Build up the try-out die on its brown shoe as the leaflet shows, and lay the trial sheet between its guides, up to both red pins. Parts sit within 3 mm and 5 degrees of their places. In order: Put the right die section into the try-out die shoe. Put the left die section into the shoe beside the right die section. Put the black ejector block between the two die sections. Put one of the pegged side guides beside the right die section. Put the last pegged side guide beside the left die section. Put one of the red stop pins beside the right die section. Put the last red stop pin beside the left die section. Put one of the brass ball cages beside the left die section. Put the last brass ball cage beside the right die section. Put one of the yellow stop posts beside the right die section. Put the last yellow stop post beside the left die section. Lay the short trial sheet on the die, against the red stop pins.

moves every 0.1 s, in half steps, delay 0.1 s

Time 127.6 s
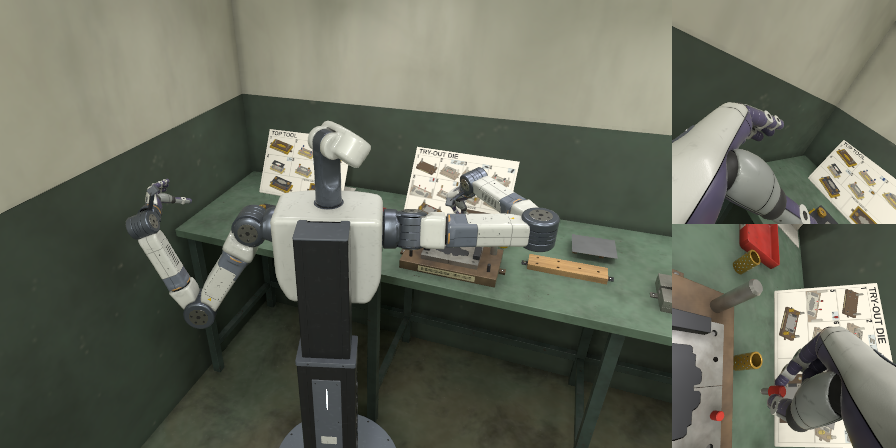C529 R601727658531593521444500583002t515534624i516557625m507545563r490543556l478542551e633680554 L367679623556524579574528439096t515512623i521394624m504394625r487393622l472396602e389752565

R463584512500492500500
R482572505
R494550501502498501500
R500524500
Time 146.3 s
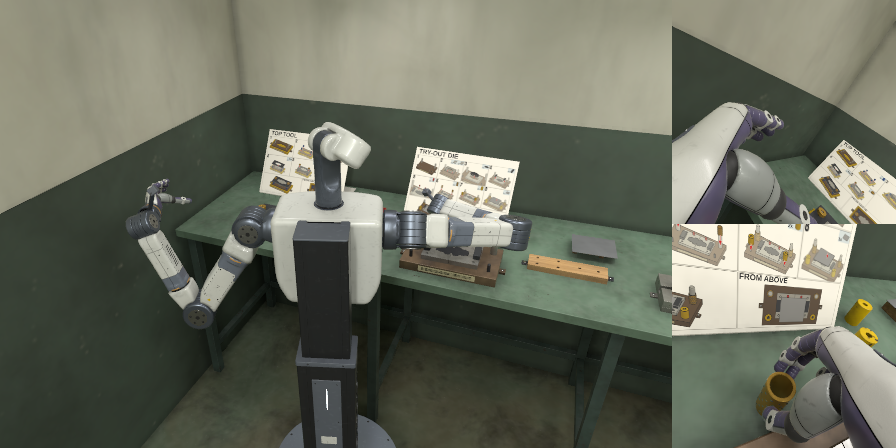C529 R603754679492595530589493546035t515521624i524572625m506572625r490540567l478539559e628699582 L367679623556523579574528439096t515512623i521394624m504394625r487393622l472396602e389752565

Rt500503500i500495500m500495500
Rt500503500i500495500m500495500
Rt500504500i500495500m500495500
Rt500505499i500497499m500498499r500500499
Rt501517496i499492498m499493497r500500497l501500498
Rt502528491i498487496m499488495
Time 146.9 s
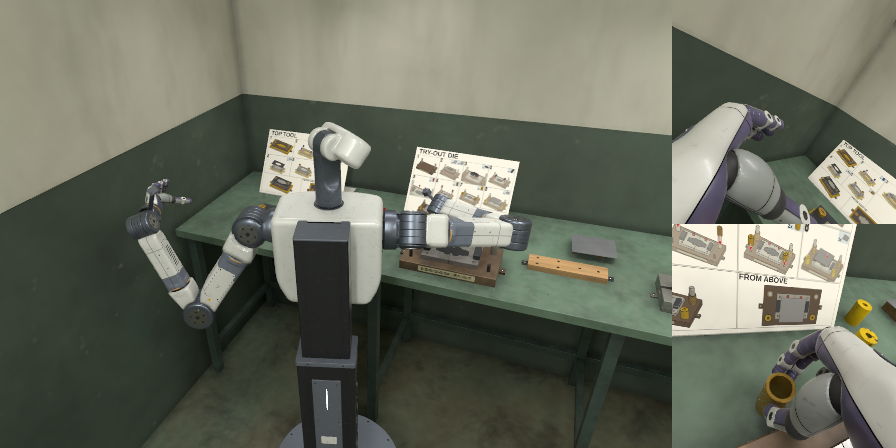C529 R603754679492595530589493546029t515523624i524567626m507567626r490540566l478539559e628699582 L367679623556523579574528439096t515512623i521394624m504394625r487393622l472396602e389752565

R500496500t503530489i498486495m499487494r500500497l501501497e500494500
R500482500t503530489i498484495m500485494r500500497e502486501
R501462498r500500497l500500498
R507440493t503529490r500500497l500500498
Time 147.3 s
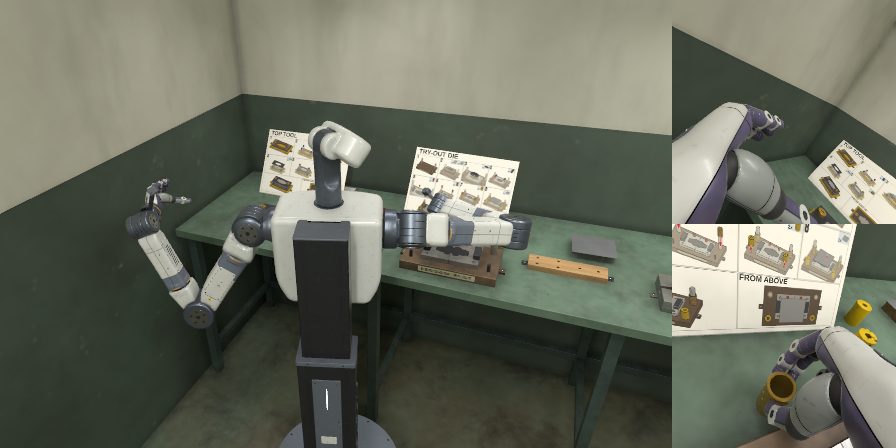C529 R603752679492595531589493546026t515526624i524567625m506566625r490540562l479540556e628697582 L367679623556524579574528439096t515512623i521394624m504394625r487393622l472396602e389752565

R517420482r500500497l500500498
R530416469
R543420457t503530489r500501497l500501498
R553432446
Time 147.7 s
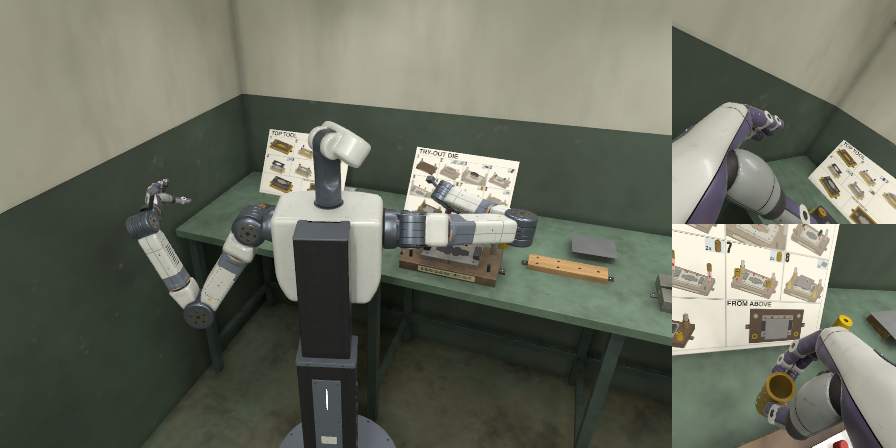C529 R607736674492595530589493546026t515525624i524566625m507566625r490540559l479540554e631689573 L367679623556523579574528439096t515512623i521394624m504394625r487393622l472396602e389752565

R559440440
R562446435r500501499l500501499
R561448437
R561448437
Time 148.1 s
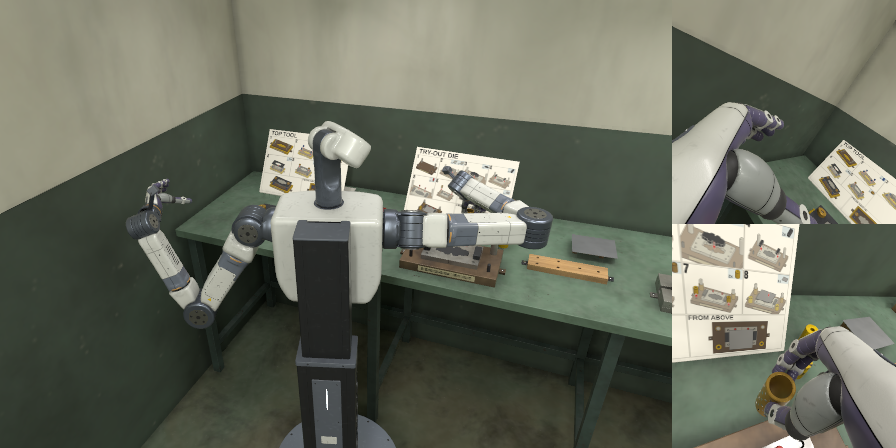C529 R620724661492595530589493546026t515525624i524566625m507566625r490541557l478541552e633680555 L367679623556523579574528439096t515512623i521394624m504394625r487393622l472396602e389752565

R561450437t504530489r499501499l500500499
R561462437
R558476442
R538500460
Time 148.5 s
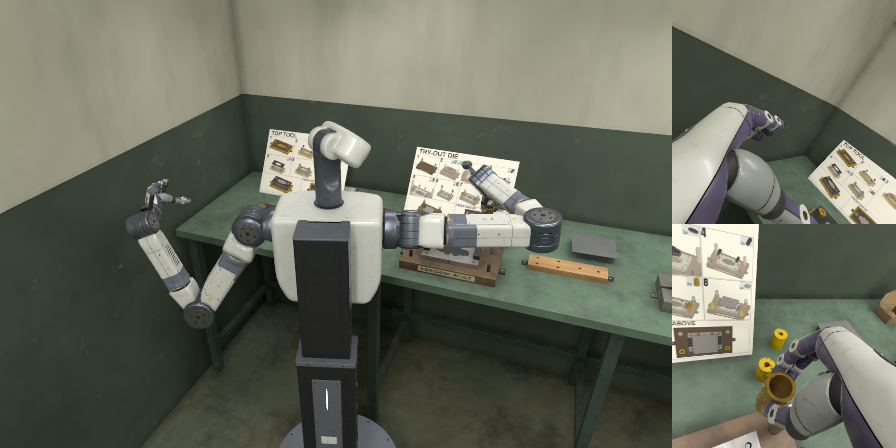C529 R631715650492595531589493546026t516525624i524566625m507566625r490542556l478542551e631673541 L367679623556523579574528439096t515512623i521394624m504394625r487393622l472396602e389752565

R520518480
R507518493
hold
hold
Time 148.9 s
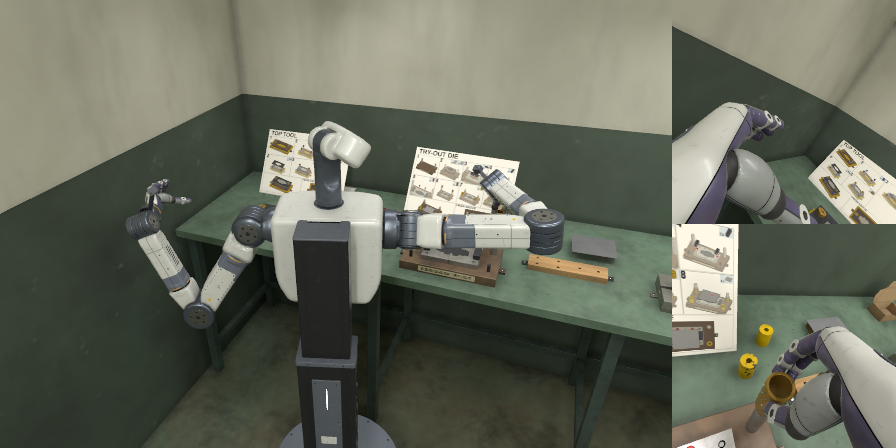C529 R637717644492595530588493546026t516525624i524566625m507566625r490542556l478542551e629670534 L367679623556524579574528439096t515512623i521394624m504394625r487393622l472396602e389752565

R500500500
hold
R500506500498500503500
R500510500
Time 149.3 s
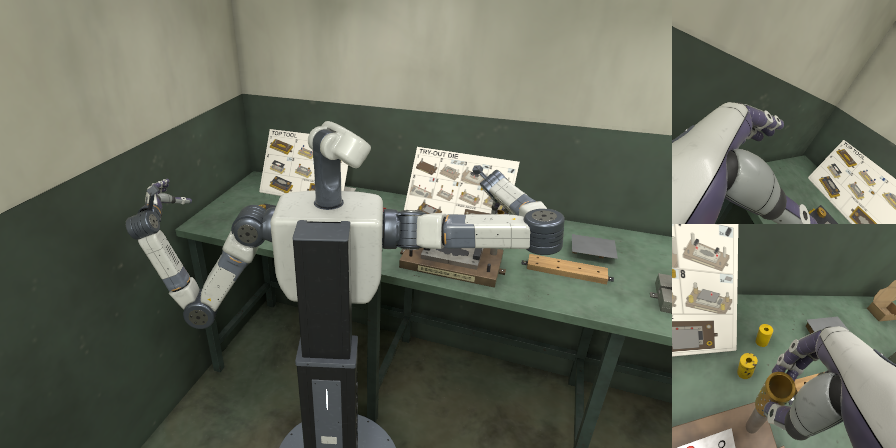C529 R637717644492595530588493546026t516525624i524566625m507566625r490542556l478542551e629670535 L367679623556523579574528439096t515512623i521394624m504394625r487393622l472396602e389752565

R500512500496500502500
R500510500
R500512500500500500500
R498518499
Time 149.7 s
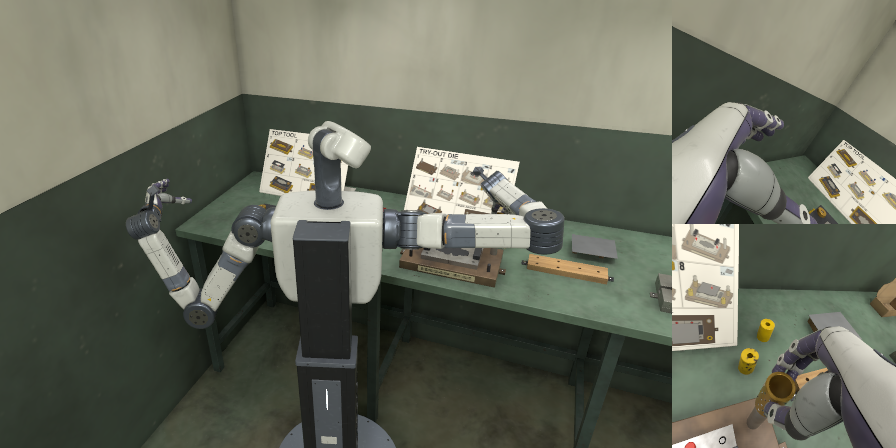C529 R637720644490595528589496546026t516525624i524566625m507566625r490542556l478542551e629670536 L367679623556524579574528439096t515512623i521394624m504394625r487393622l472396602e389752565

R498532499
R500544500
R500552500
R500552500
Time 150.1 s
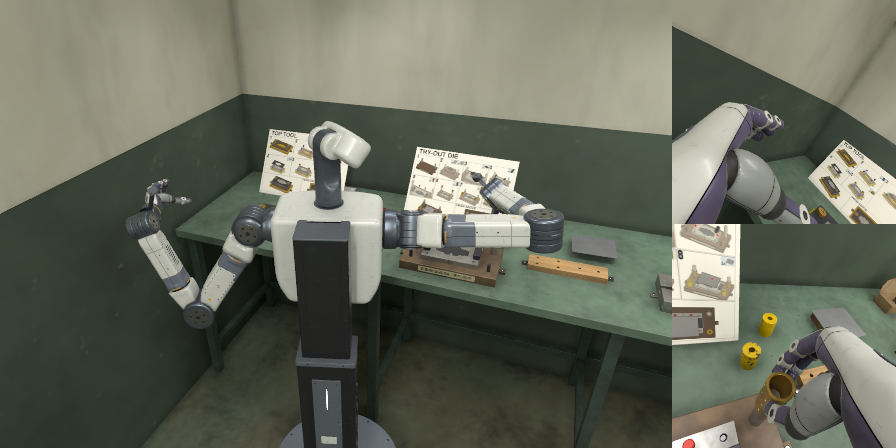C529 R637728644490595529589495546026t516525624i524566625m507566625r490542556l478542551e630670537 L367679623556523579574528439096t515512623i521394624m504394625r487393622l472396602e389752565

R498552499
R498550499
R498550499
R500546500
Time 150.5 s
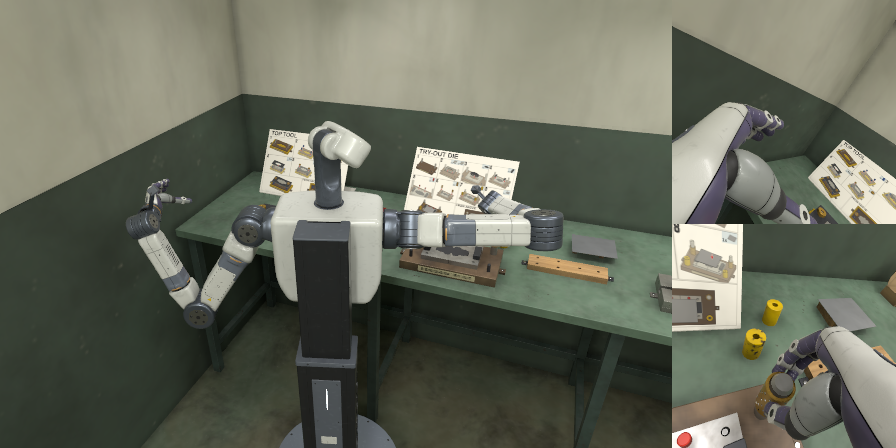C529 R637739644490595529589495546026t516525624i524567625m507566625r490542556l478542551e630671539 L367679623556523579574528439096t515512623i521394624m504394625r487393622l472396602e389752565

R500532500
R500520500
R500508500
hold
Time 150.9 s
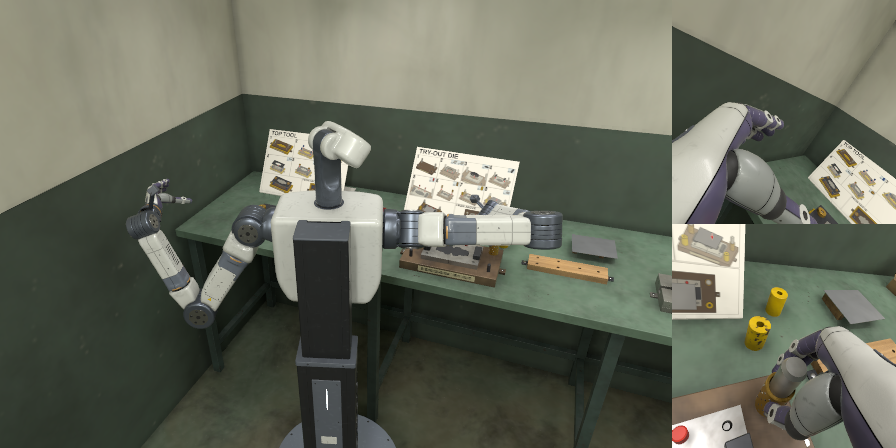C529 R637745644490595529589495546026t516525624i524567625m507566625r490542556l478542551e631672541 L367679623556524579574528439096t515512623i521394624m504394625r487393622l472396602e389752565

R500502500
hold
Rt502523493i498488497m499490497r500501500
Rt501508498i499496499m500496499r500501500
Rt500499500i500501500m500501500r500499500
Rt500497500i500503500m500503500r500499500
Rt500496500i500505500m500505500
R500502500t499490500i500512500m500512500r500499504l501499503
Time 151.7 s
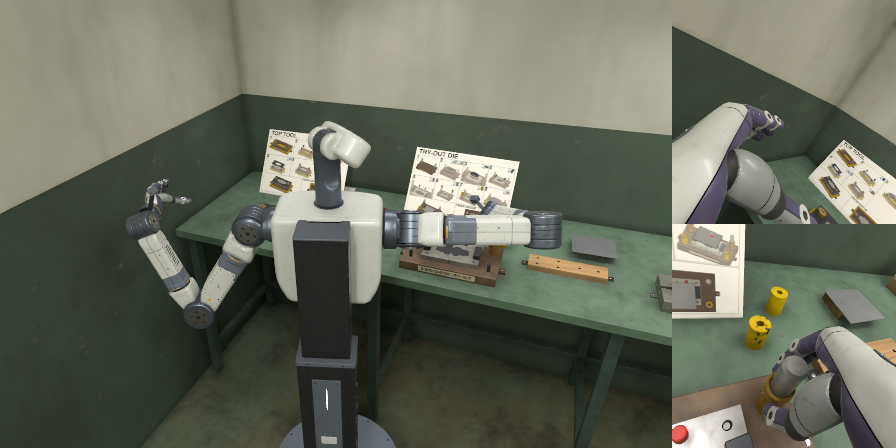C529 R637746644490595529589495546031t516522624i524569625m507569625r490542556l478542551e631672541 L367679623556523579574528439096t515512623i521394624m504394625r487393622l472396602e389752565

Rt499492500i500509500m500509500r500499503l500499503
Rt499495500i500504500r500499507l501498506
Rt500499500l500499503
Rt500501500
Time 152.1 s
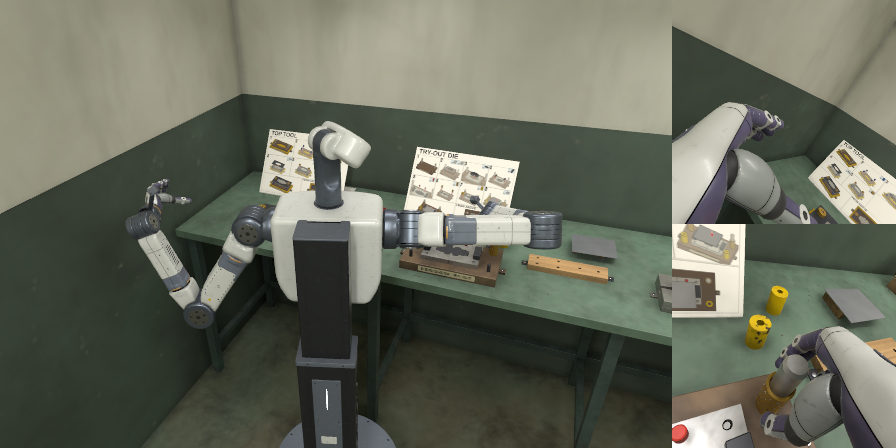C529 R637746644490595529589495546049t515515624i524579625m507578625r490541560l478540554e631672541 L367679623556523579574528439096t515512623i521394624m504394625r487393622l472396602e389752565

Rt500501500r500500502l500500502
Rr500500502
Rr500500502
Rl501500502
hold
R500496500t500495500i499505500m500505500
R500480500
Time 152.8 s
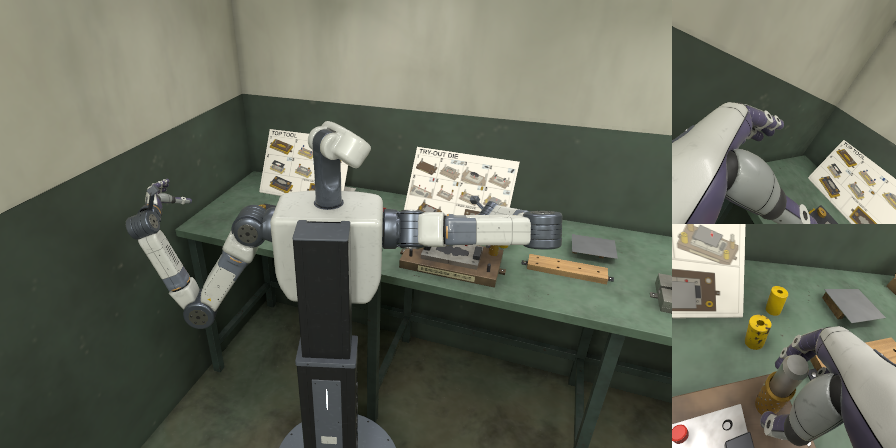C529 R637746644490595529589495546048t515515624i524578626m507579625r490540566l479539559e631672541 L367679623556523579574528439096t515512623i521394624m504394625r487393622l472396602e389752565

R500460500e497498486
R498444499e496498485
R500434500e495496482
R500430500
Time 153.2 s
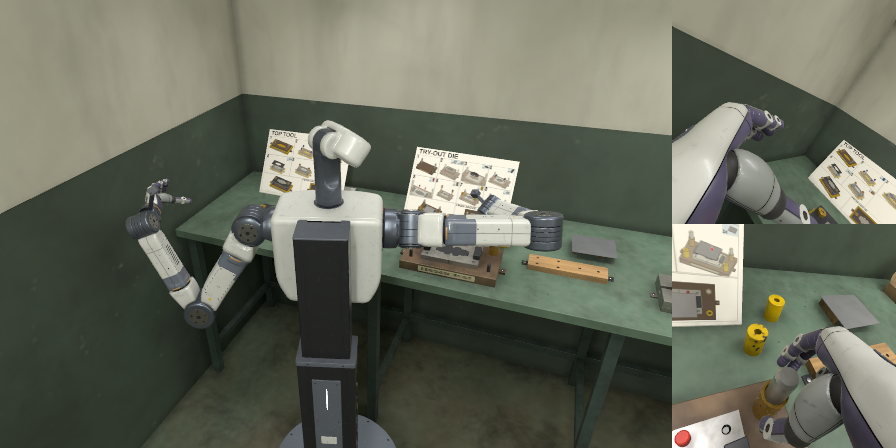C529 R637737644490595529589495546057t515511624i523583626m507583625r490540566l479539559e630671538 L367679623556524579574528439096t515512623i521394624m504394625r487393622l472396602e390752565

R501428503500498500500
R503440509497488493500
R511458517496476488500
R513478523493470486500
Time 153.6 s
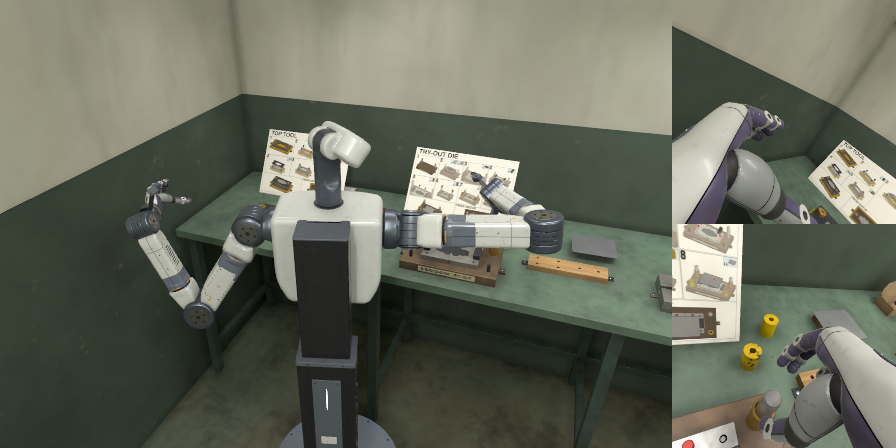C529 R637723645492596527586493551057t515510624i523583626m507583625r490540566l479539559e630671536 L367679623556523579574528439096t515512623i521394624m504394625r487393622l472396602e389752565

R517490525494468484500
R514496526494466484500
R514498526495466482500
R514500526495466482500
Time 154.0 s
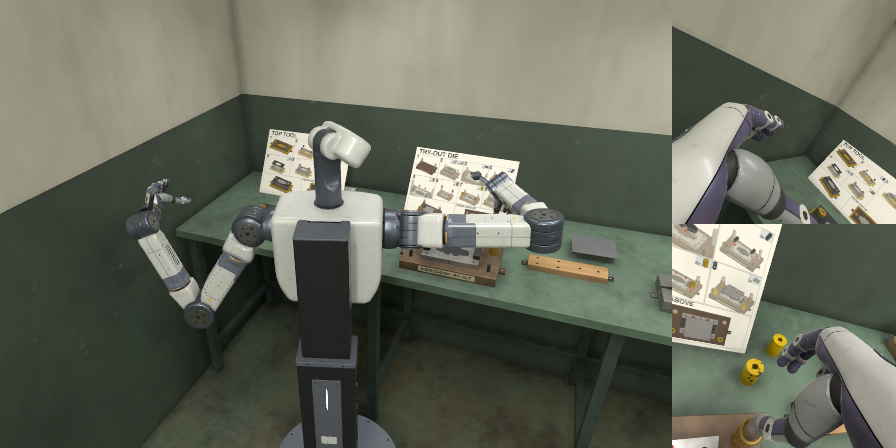C529 R640721650496598522572488568057t515510624i523583626m507583625r490540566l479539559e630672539 L367679623556524579574528439096t515512623i521394624m504394625r487393622l472396602e389752565

R515500524494466484500
R513500523492466483500
R513500523493466481500
R512500525495466482500
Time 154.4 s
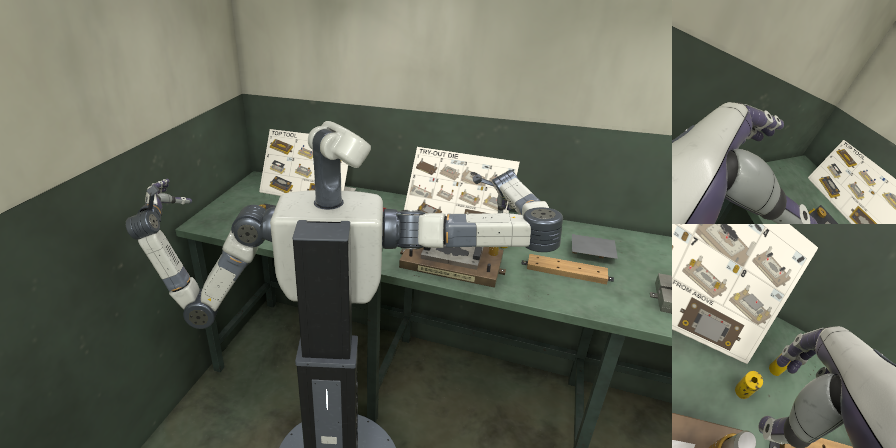C529 R644721655504598517551484585057t515510624i523583626m507583625r490540566l479539559e631673543 L367679623556523579574528439096t515512623i521394624m504394625r487393622l472396602e389752565

R515500524495466482500
R515500524492466483500
R513500523492466483500
R512502525495466482500
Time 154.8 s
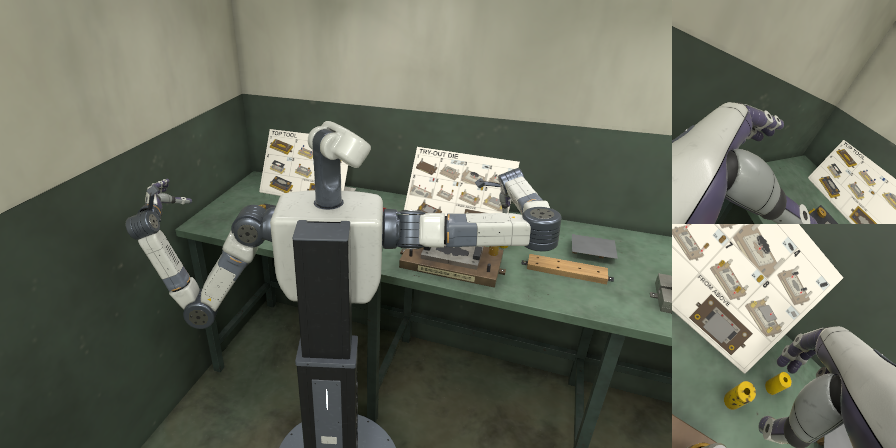C529 R647721660513598514526483595057t515510624i523583626m507583625r490540566l479539559e632675547 L367679623556523579574528439096t515512623i521394624m504394625r487393622l472396602e389752565

R513506523495466482500
R513512523494466484500
R513520523492466483500
R515538524493464481500
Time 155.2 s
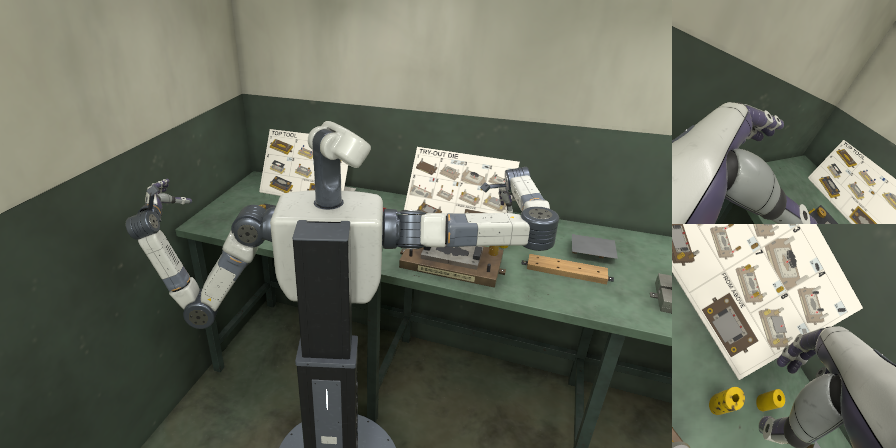C529 R650722665521597514499486599057t515510624i523583626m507583625r490540566l479539559e633678553 L367679623556523579574528439096t515512623i521394624m504394625r487393622l472396602e389752565

R513556523495466482500
R511578517496474488500
R508590510497482491500
R504578505
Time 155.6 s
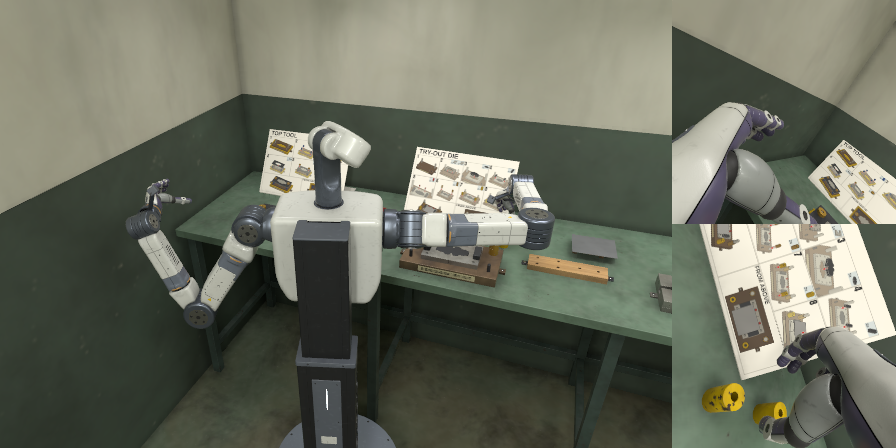C529 R653736670529594516473492596057t515510624i523583626m507583625r490540566l479539559e633684561 L367679623556523579574528439096t515512623i521394624m504394625r487393622l472396602e389752565

R502552501
R500526500
hold
hold
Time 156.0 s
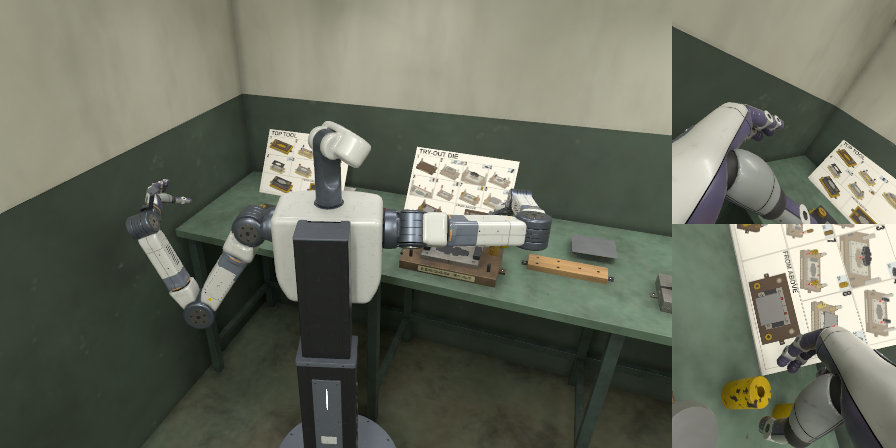C529 R654746671531594517471493595057t515510624i523583626m507583625r490540566l479539559e633685562 L367679623556523579574528439096t515512623i521394624m504394625r487393622l472396602e389752565

hold
R500510500498498499500t500505500i500499500m500499500
R502522501t501515499i500494499m499494499r500500498l500500499
R502534501t500506500i500498500m500498500r500499500l500499500
R500536500t501515498i500492499m500492499r500500498l500500498
